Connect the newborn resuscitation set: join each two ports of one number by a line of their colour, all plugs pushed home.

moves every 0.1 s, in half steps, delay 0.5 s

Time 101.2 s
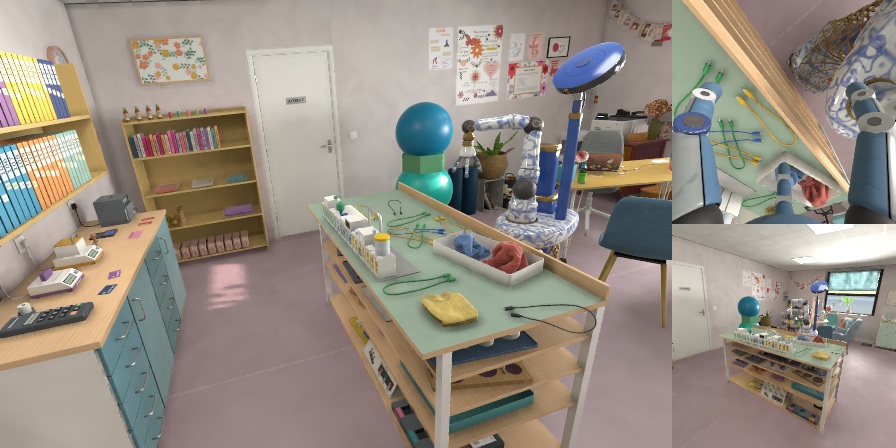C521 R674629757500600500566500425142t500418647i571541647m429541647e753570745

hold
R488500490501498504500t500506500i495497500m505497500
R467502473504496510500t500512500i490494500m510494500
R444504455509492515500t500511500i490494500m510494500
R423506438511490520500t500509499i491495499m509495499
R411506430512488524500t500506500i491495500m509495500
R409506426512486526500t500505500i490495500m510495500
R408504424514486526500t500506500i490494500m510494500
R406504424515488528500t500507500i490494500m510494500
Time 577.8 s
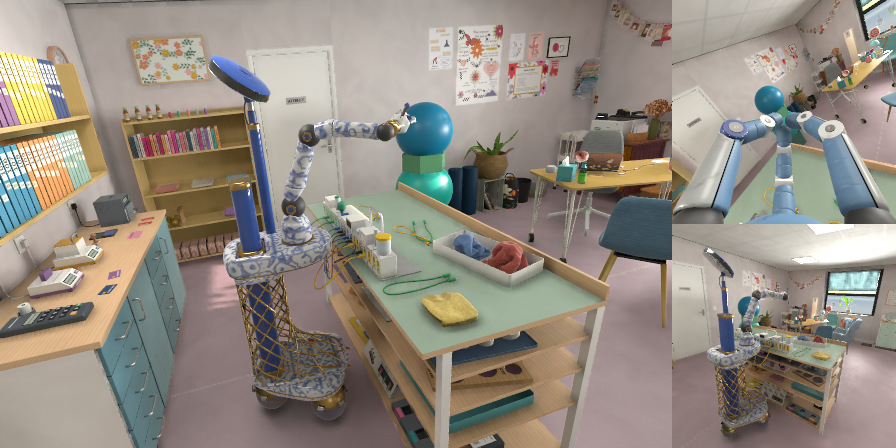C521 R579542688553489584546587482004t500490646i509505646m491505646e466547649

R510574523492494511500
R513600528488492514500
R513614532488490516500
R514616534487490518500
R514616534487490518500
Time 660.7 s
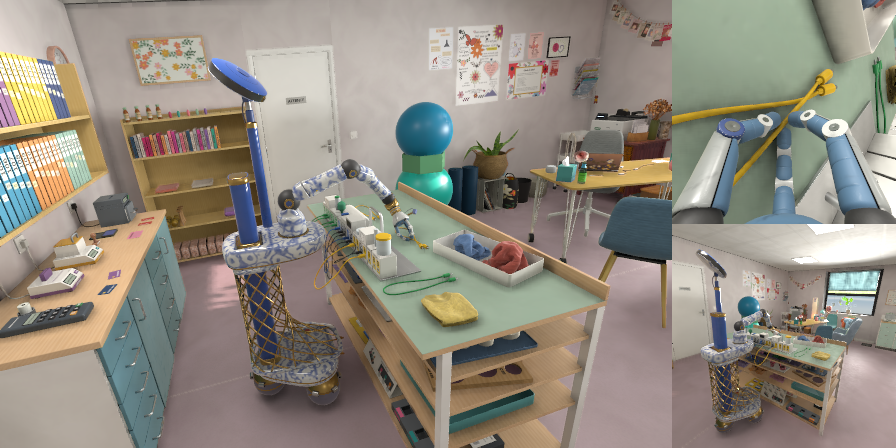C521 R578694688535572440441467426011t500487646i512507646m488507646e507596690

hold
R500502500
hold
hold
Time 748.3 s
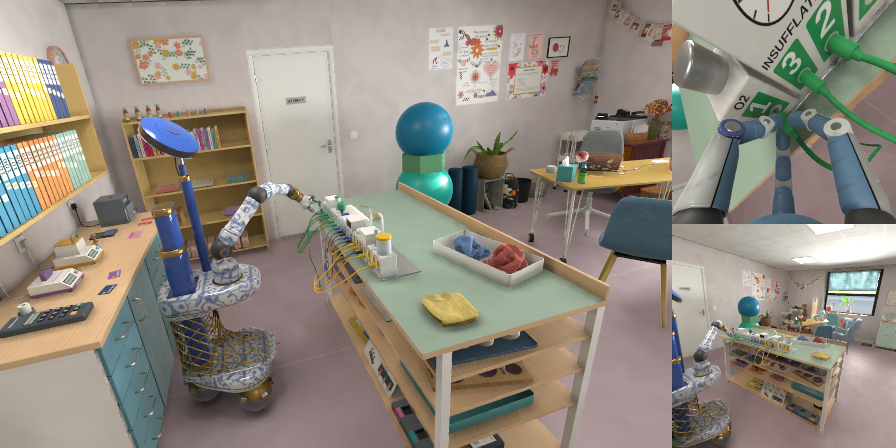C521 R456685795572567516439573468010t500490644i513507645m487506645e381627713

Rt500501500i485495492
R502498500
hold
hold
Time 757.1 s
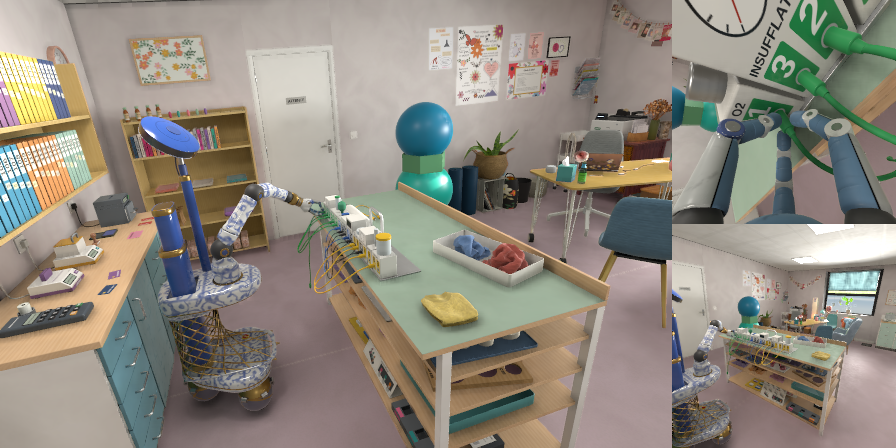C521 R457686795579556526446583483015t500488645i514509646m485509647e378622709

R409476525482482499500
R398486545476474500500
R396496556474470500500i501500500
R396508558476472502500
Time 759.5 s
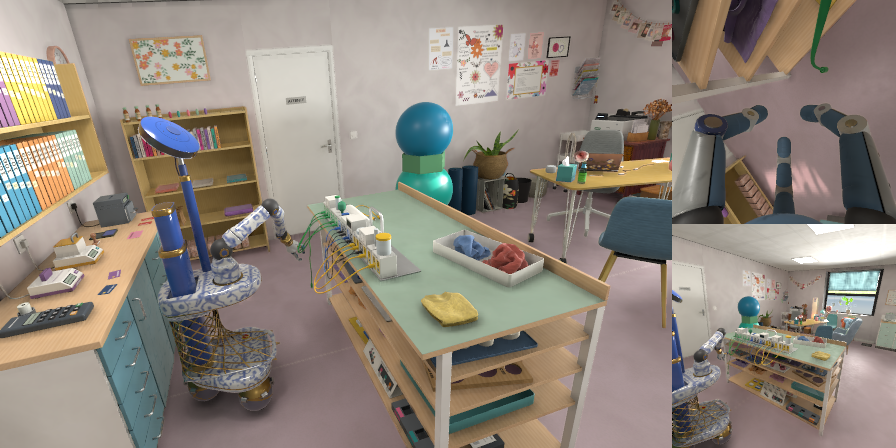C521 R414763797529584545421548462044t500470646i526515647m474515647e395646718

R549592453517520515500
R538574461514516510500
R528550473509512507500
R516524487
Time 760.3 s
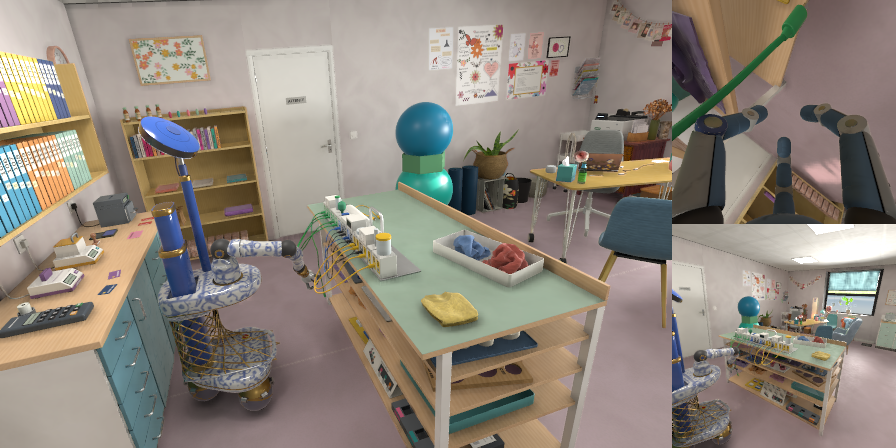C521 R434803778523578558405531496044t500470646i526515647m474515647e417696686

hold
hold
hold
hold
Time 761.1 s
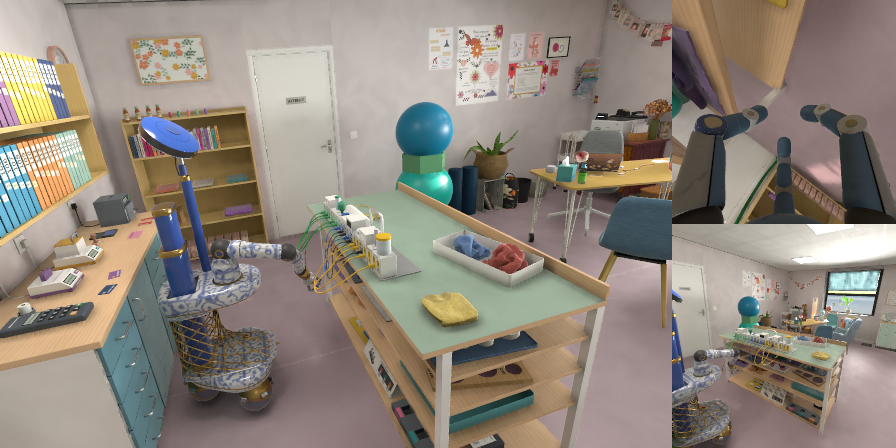C521 R436805777523578558405530498044t500470646i526515647m474515647e416700684

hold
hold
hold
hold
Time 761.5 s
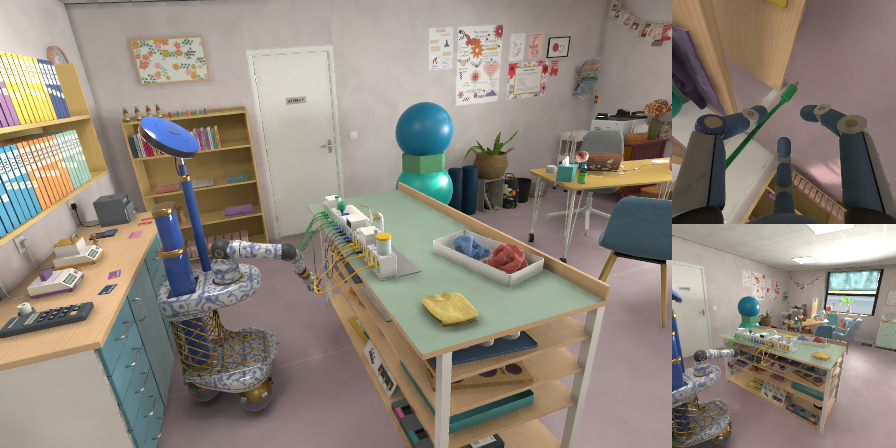C521 R436805777523578558405530498044t500470646i526515647m474515647e416700684

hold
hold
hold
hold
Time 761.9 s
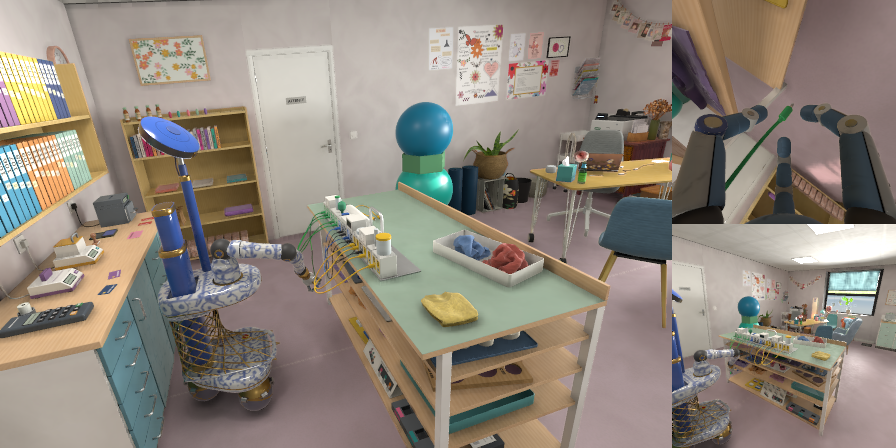C521 R436805777523578558405530498044t500470646i526515647m474515647e416700684

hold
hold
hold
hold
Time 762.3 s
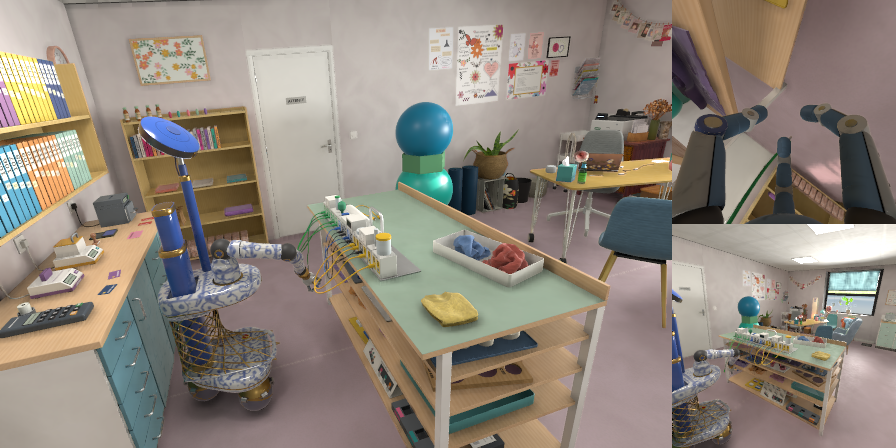C521 R436805777523578558405530498044t500470646i526515647m474515647e416700684

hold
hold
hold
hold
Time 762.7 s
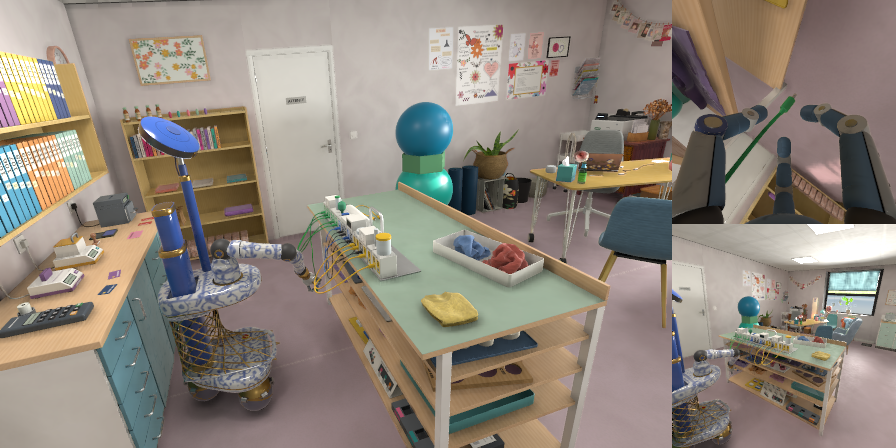C521 R436805777523578558405530498044t500470646i526515647m474515647e416700684

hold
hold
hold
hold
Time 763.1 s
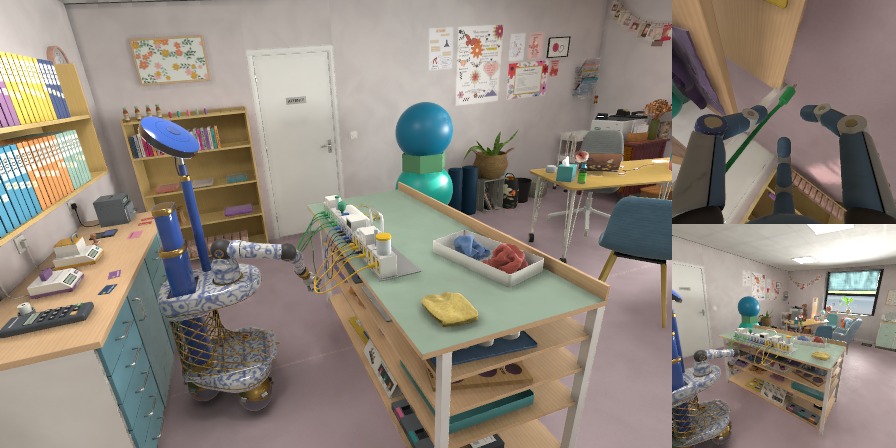C521 R436805777523578558405530498044t500470646i526515647m474515647e416700684

R504504501489502496500
R510510500478502491500
R514516502469502487500
R519520503467504485500
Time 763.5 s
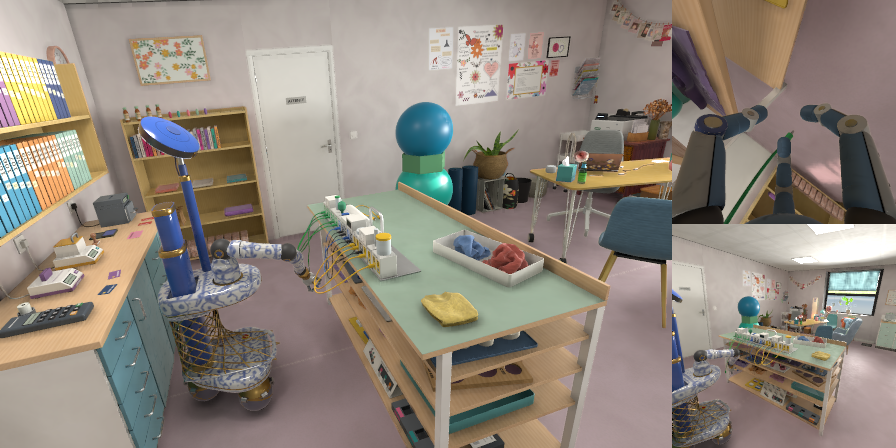C521 R436805777523578558405530498044t500470646i526515647m474515647e416700684

R518526511478502487500
R516530514e477516557
R510522511496500499500e485514531
Re494504511
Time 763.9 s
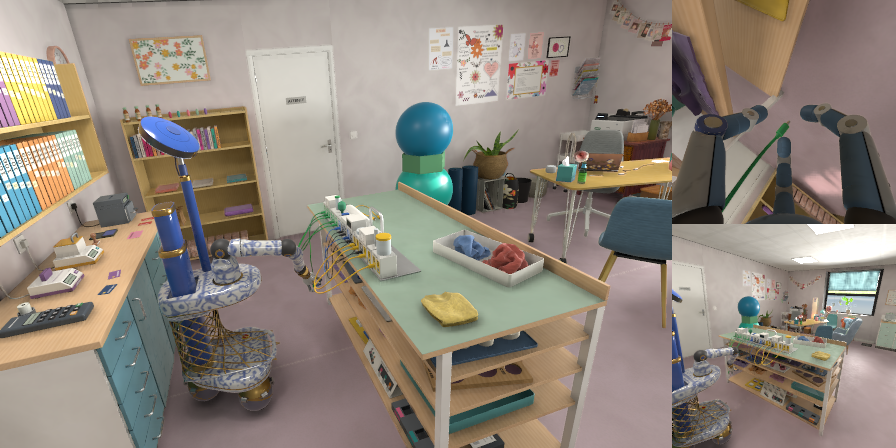C521 R436806777526582552406533496044t500470646i526515647m474515647e416696690

hold
hold
hold
hold
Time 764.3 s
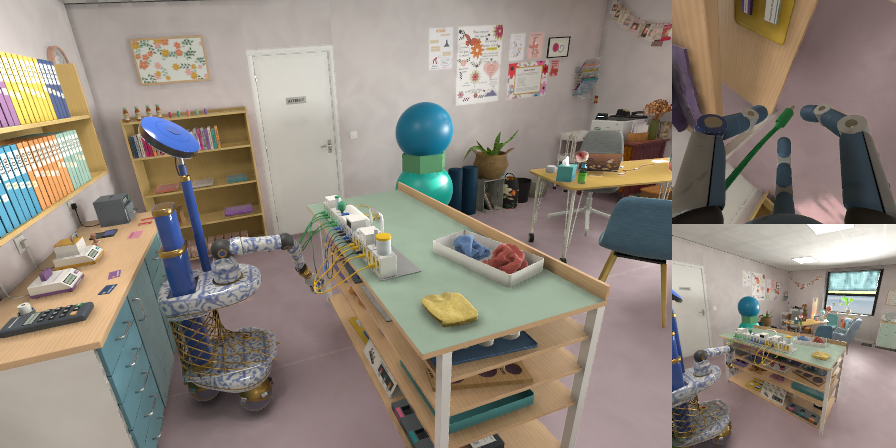C521 R440813778533587538408538492044t500470646i526515647m474515647e410694708

hold
hold
R482490491
R465480482
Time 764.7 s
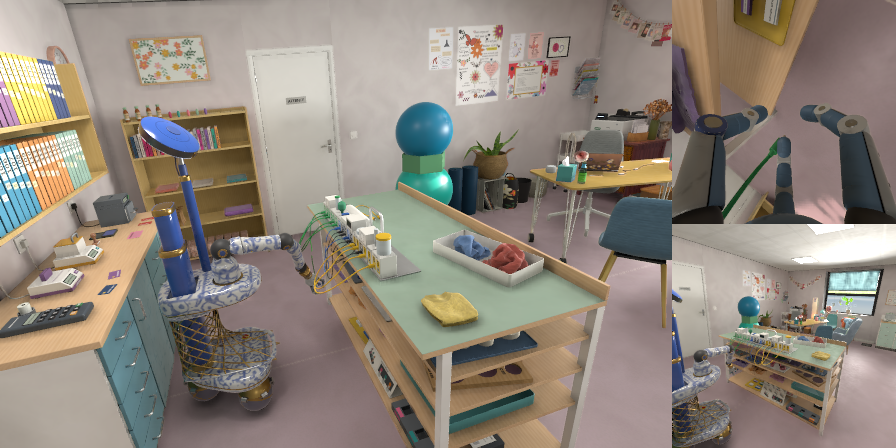C521 R441814779533587537408538491044t500470646i526515647m474515647e410695709

R449470474
R441466471
R449470476
R463480484
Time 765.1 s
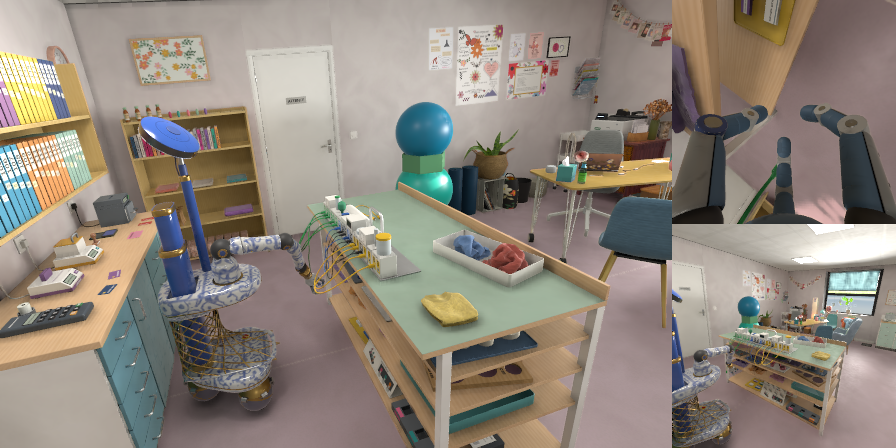C521 R440814779533587537408538491044t500470646i526515647m474515647e410695709

R482490491
R493496497
hold
R500500500
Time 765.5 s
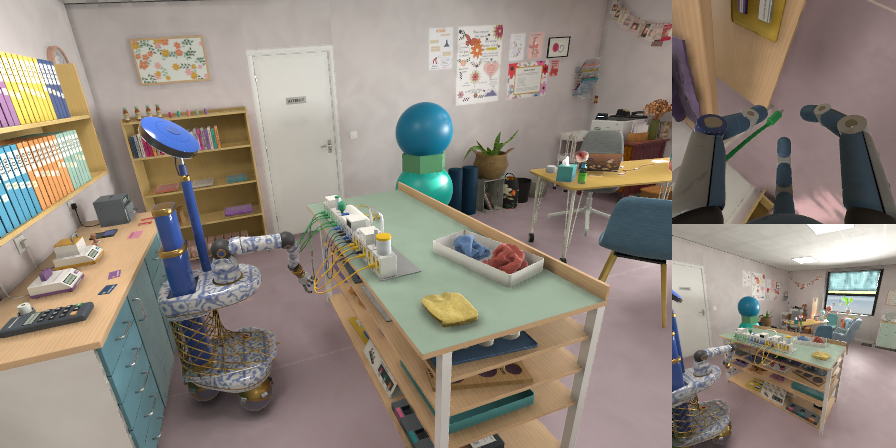C521 R429807773533587537408539491044t500470646i526515647m474515647e413690702

hold
hold
hold
hold
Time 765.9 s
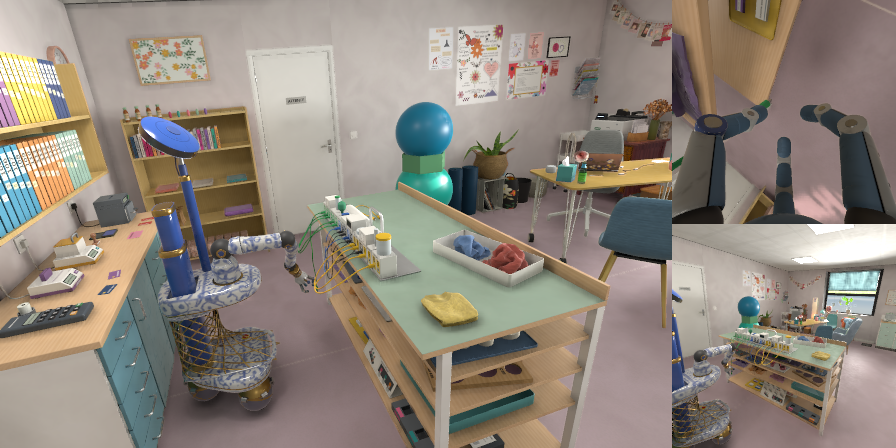C521 R425805772533587537408539491044t500470646i526515647m474515647e414688699

hold
hold
hold
hold
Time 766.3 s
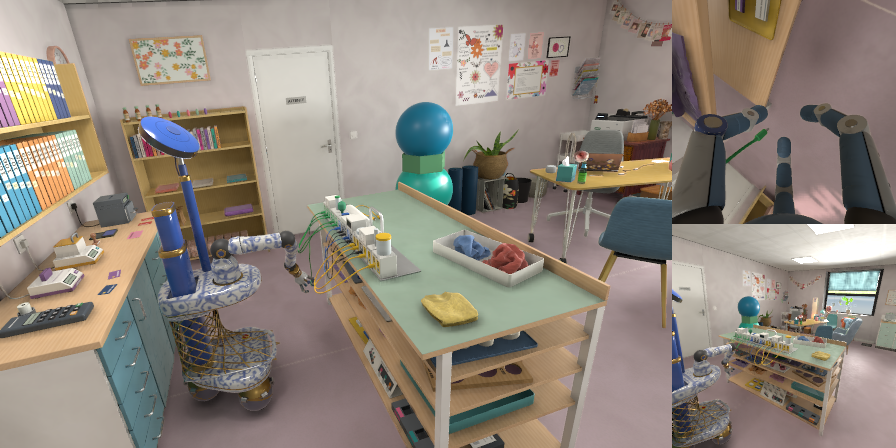C521 R425805772533587537408539491044t500470646i526515647m474515647e414688699

R493496517505510503500e496504513
R487492535509518505500
R483490545511522504500
R482488548513524504500
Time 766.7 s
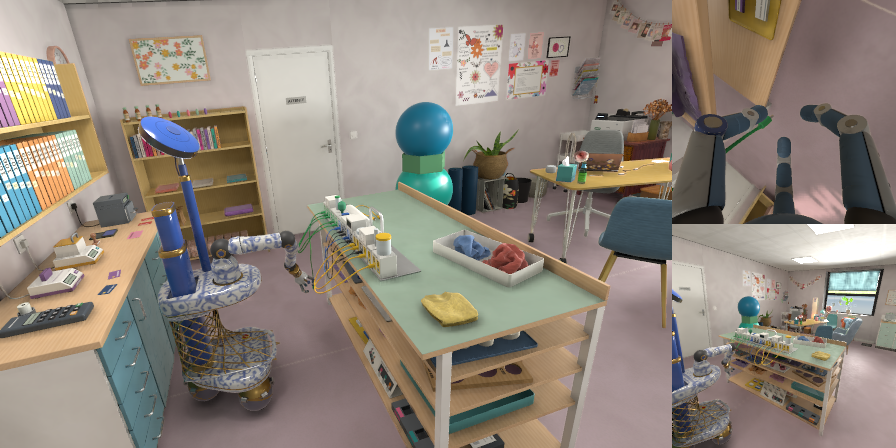C521 R425805772533587537408539491044t500470646i526515647m474515647e414688699

R480488550513524506500
R480488550513524506500
R482488550513524506500e489530518
R482490550513524506500e489540510
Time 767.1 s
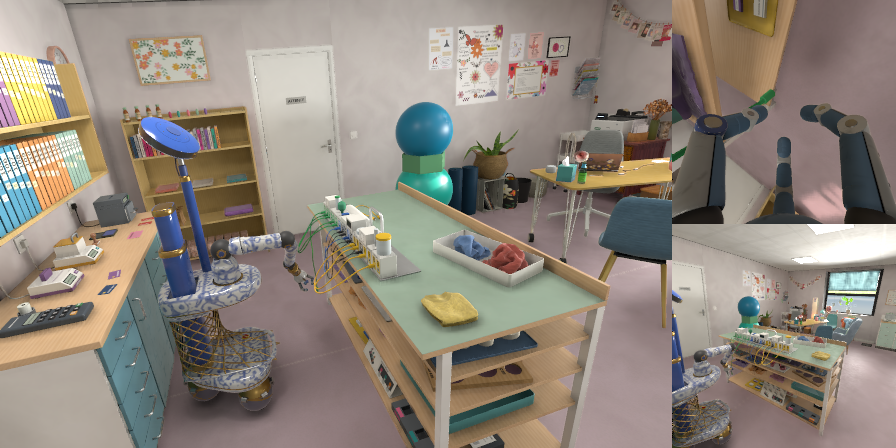C521 R424804775534586537407537498044t500470646i526515647m474515647e414689701

R483492543511520504500e488538512
R487492535509516503500
R493494519506510501500
hold
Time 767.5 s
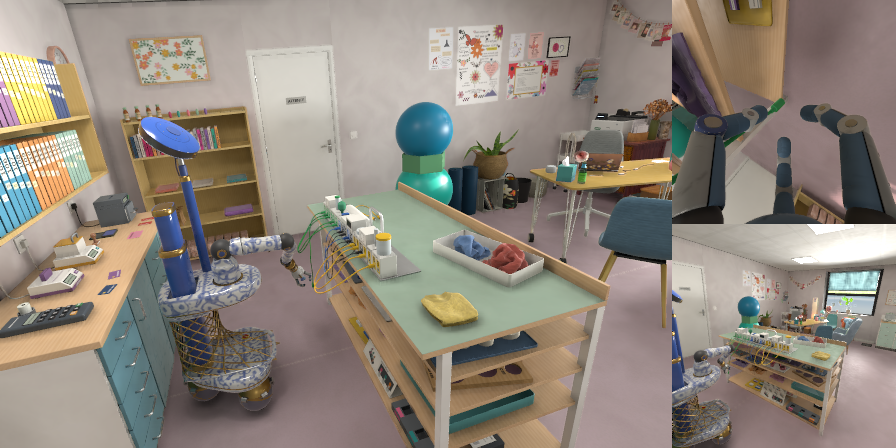C521 R420801788537584539407531521044t500470646i526515647m474515647e412693705

hold
hold
hold
hold
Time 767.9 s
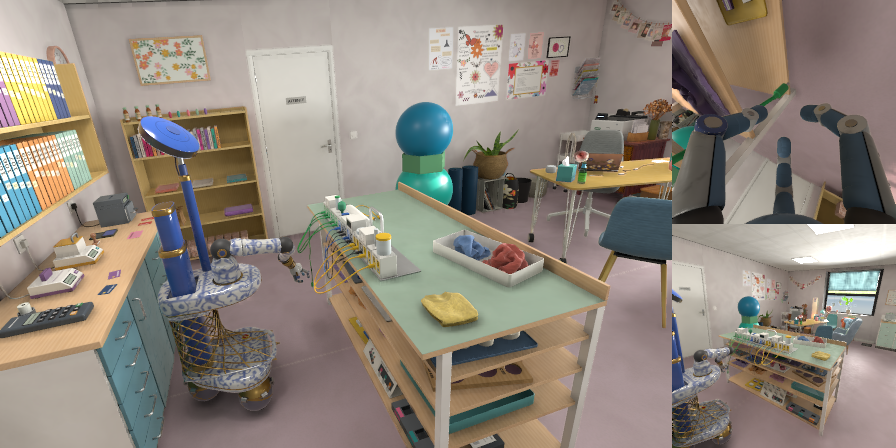C521 R417799796540583539411526537044t500470646i526515647m474515647e409700709

hold
hold
hold
hold
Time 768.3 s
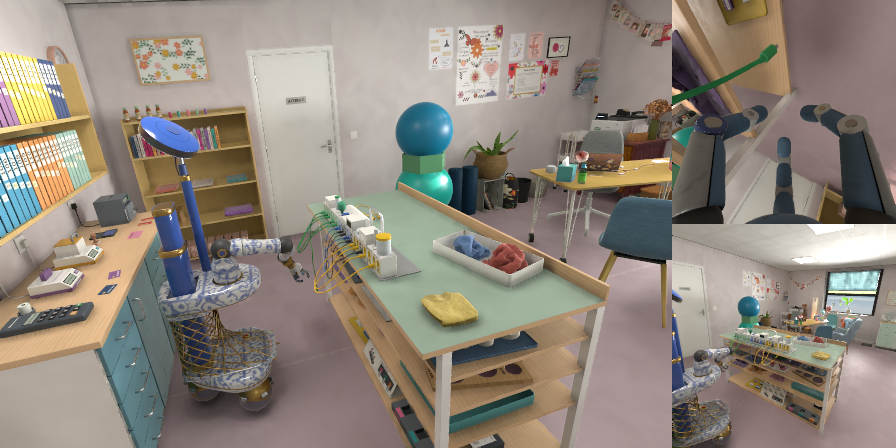C521 R417799796541582539411526537044t500470646i526515647m474515647e409701709

R513510490496500499500
R529520477493500495500
R541530469491500493500
R549534464491500493500
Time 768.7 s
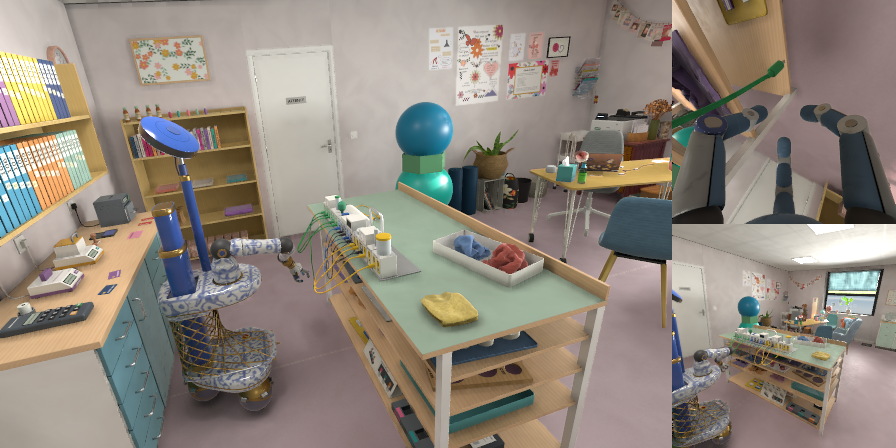C521 R417799796541582539411526537044t500470646i526515647m474515647e409701709

R549536466491500493500
R544538474491500493500
R535536488
R523530502
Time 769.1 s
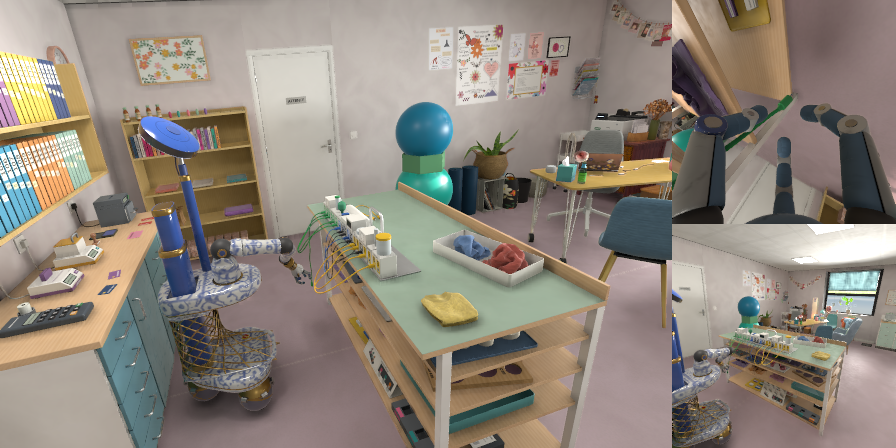C521 R421802793543583536412530536044t500470646i526515647m474515647e409701708

R511516504
R502506502
hold
hold
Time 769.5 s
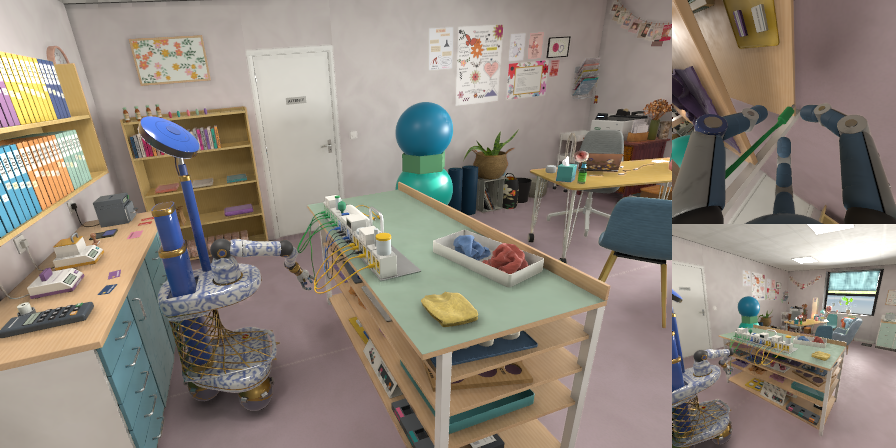C521 R431811786546583531413536534044t500470646i526515647m474515647e408705707

hold
hold
hold
hold
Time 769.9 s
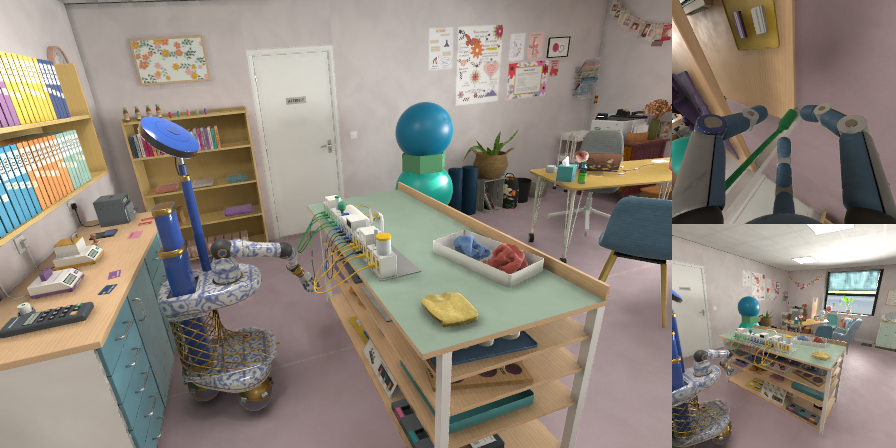C521 R433814787546583531413536534044t500470646i526515647m474515647e407708709

hold
hold
R500508510t500503500i497498500m503498500
R499518518498500500500t500507500i493496500m507496500
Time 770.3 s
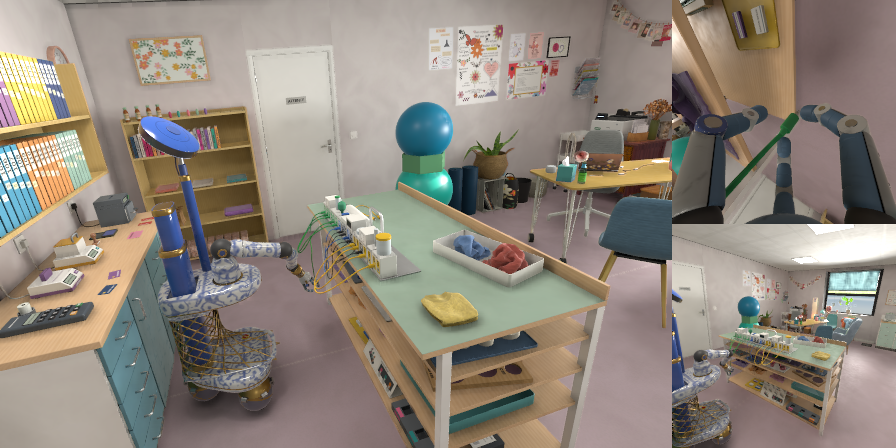C521 R433814787546583531413536534044t500470646i526515647m474515647e407708709

R499520520498500502500t500512500i490494500m511494500
R499516518t500512500i489494500m511493500
R498508512t500512500i489494500m511494500
Rt500504498i494497497m506496497
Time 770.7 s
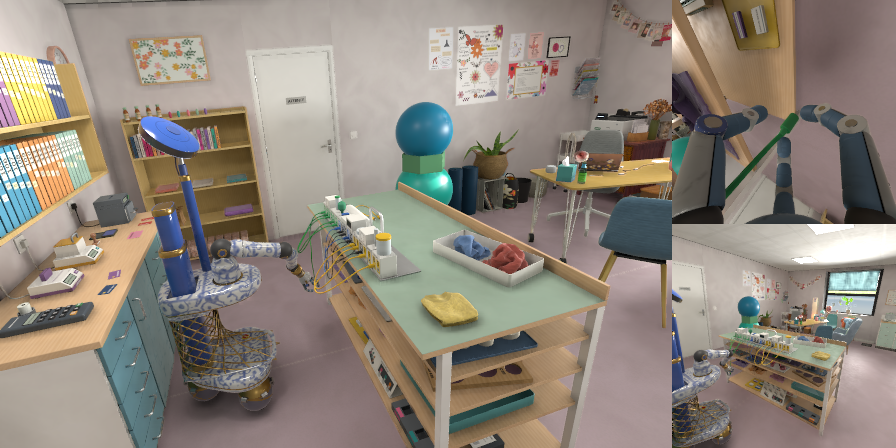C521 R433814787546583531413536534043t500470646i526515647m475515647e407708709

Rt500512493i484491489m517489488
Rt500520487i477486481m527482478
R500500500t500524485i477487481m527481477
Rt500519489i488493492m517484486
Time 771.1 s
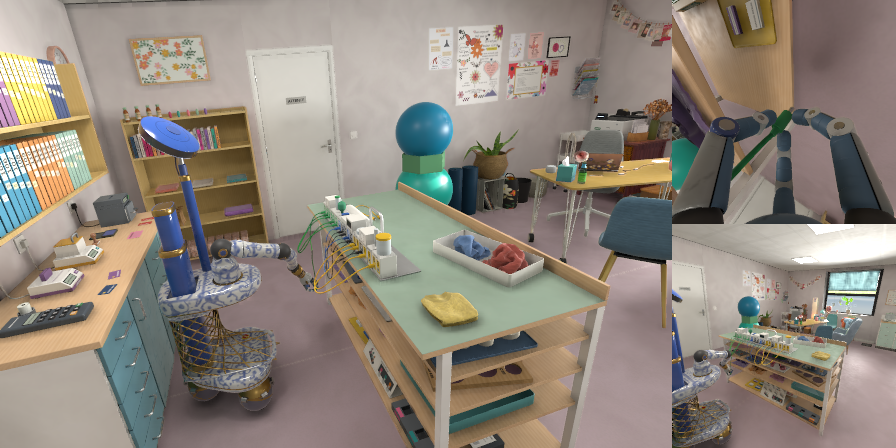C521 R433819791545584530413535534019t500483647i515509647m485509647e403711713

Rt500514492i489495493m516486487
Rt500516491i486493491m519484484
Rt500498504i507506508m495498504
Rt500498503
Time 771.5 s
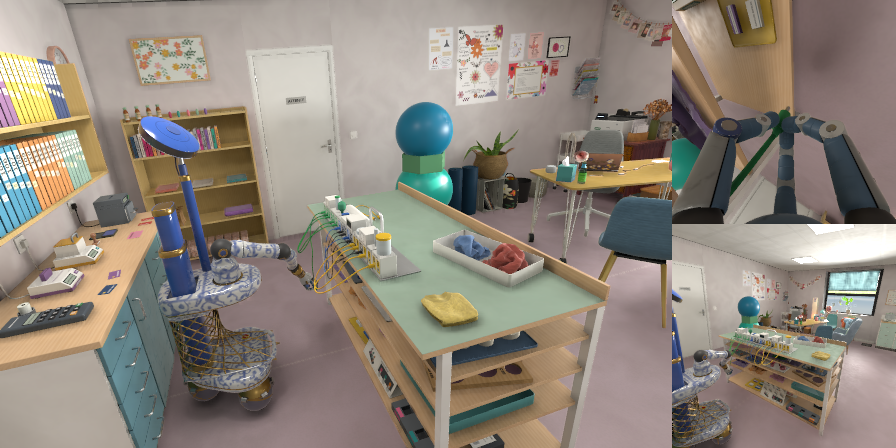C521 R433819792545584530413535534006t500485646i505503641m492509645e403712713

Rt500501502
R500496500t500509496i492496496m511492493
R500484500t500501500i501501501m500499500
Rm498501501
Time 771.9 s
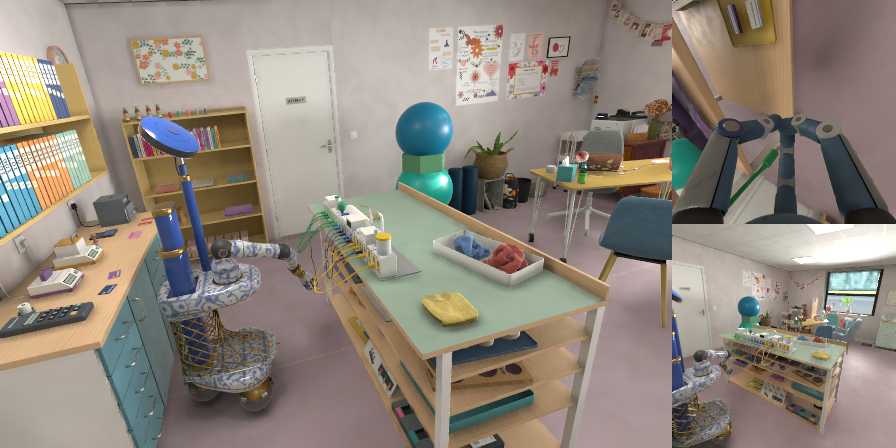C521 R433819792545584530413535534000t500489644i502499639m495507644e403712713

R502494500i503502501
hold
R500500500
hold
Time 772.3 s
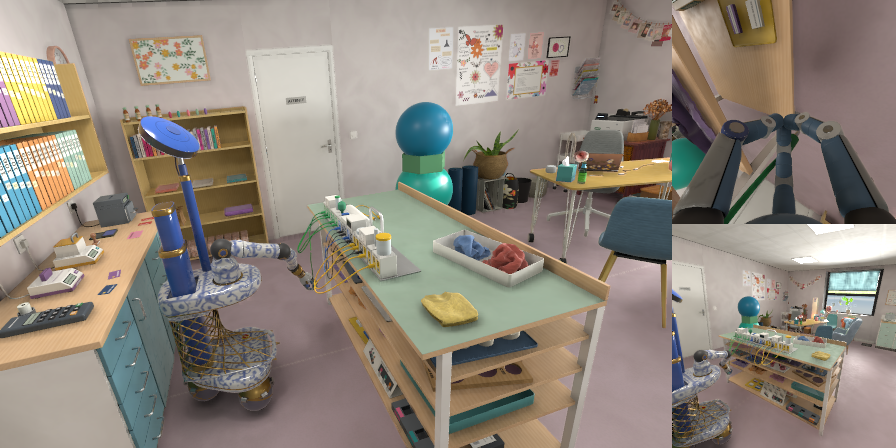C521 R433818792545584530413535534000t500491645i506503645m493503645e403712713

hold
R490486491t500496500i504502500m496503500
R483472483t500490500i508505500m491505500
R478464479t500486500i513507500m487508500
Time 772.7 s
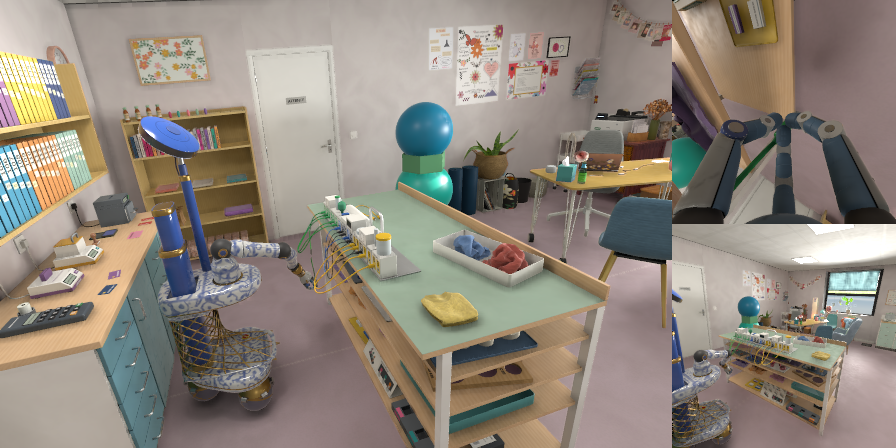C521 R433817792545584530413535534005t500489647i509505646m491505647e404710713

R476462480t500485500i514508500m486508500
R474460478
R476462478
R479466481
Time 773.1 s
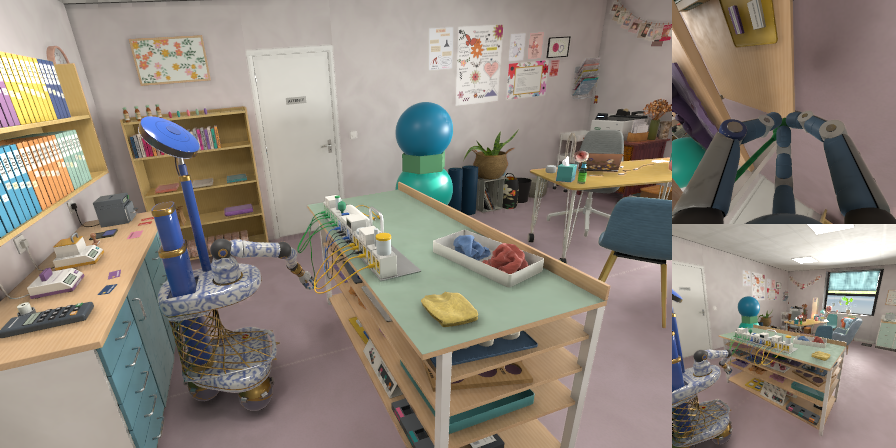C521 R432815790545584530413535534009t500487647i511506646m489506646e404709712

R483474485
R490486491
hold
hold
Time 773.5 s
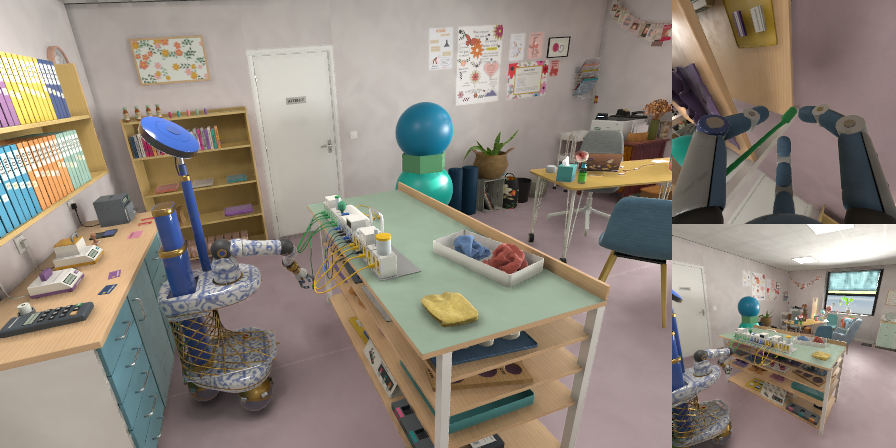C521 R426806786546584530413535534042t500471647i525514646m475514646e409702707

hold
hold
hold
R507512515500500502500
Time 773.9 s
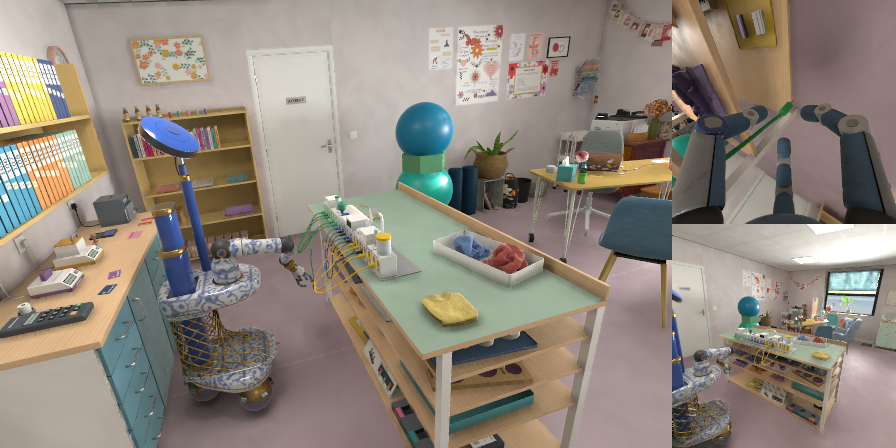C521 R423801783546584530413535534044t500470647i526515646m474515646e411698704

R513526532505500503500
R517538544507500503500
R519540543506500501500
R520540533
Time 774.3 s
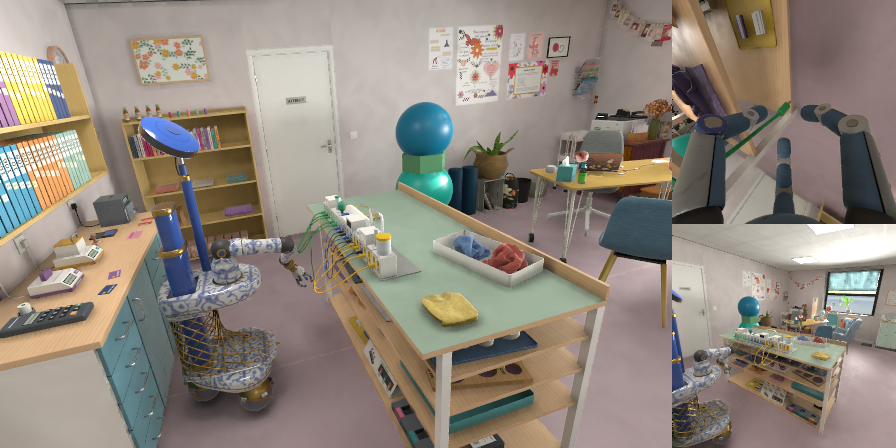C521 R423801783546584530413535534044t500470647i526515646m474515646e411698704

R517532519
R510518509
hold
R500500500
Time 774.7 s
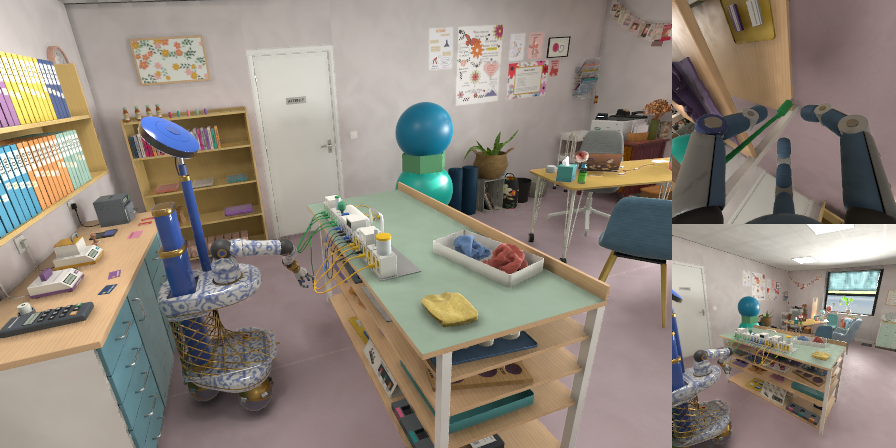C521 R426807789544584532412533535044t500470647i526515646m474515646e409703708

R500500500500500502500
hold
hold
R507516505t500503500i498499500m502499500
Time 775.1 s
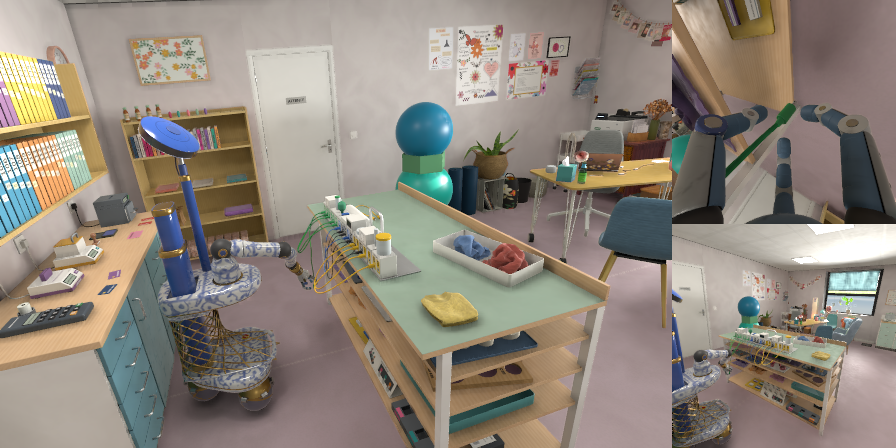C521 R430814794544584533412532535044t500470647i526515646m474515646e405709712

R514530510498500500500t500508500i493496500m507496500
R511522508t500512500i490494500m510494500
Rt500512500i490494500m510494500
Rt500512500i490494500m511494500
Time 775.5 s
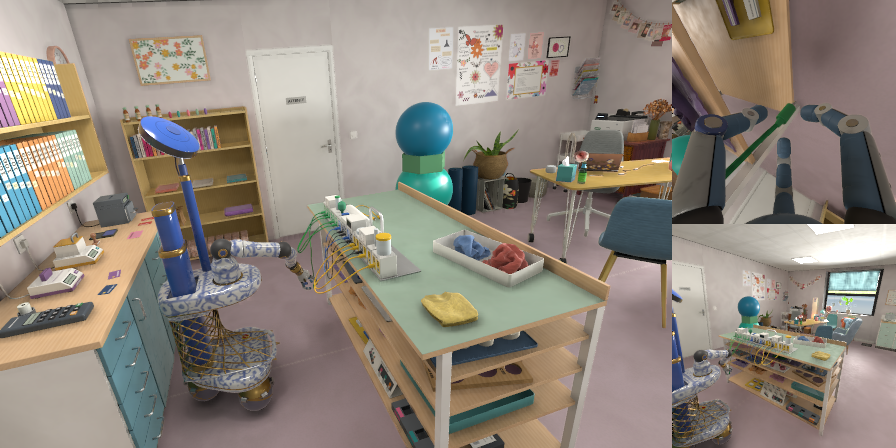C521 R430814794543584533412531535044t500470647i526515646m474515646e405709712

Rt500505500i494497500m505497500
R500500500t500502500i495497500
Rt500506497i493496496m508495496
Rt500516491i482490488m519489487
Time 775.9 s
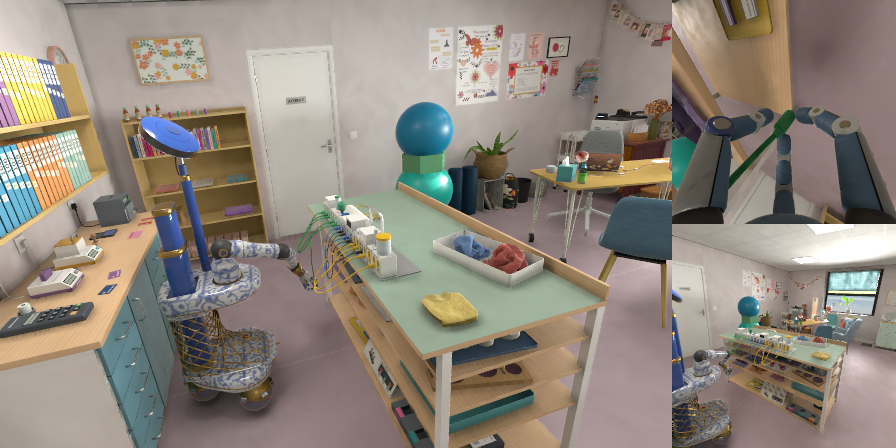C521 R432818796543584532412531535027t500480647i519511647m481511647e402712715

Rt500523486i474485480m528484479
Rt500521488i476486482m526485481
Rt500521487i475486481m526484480
Rt500521487i474485480m527483479
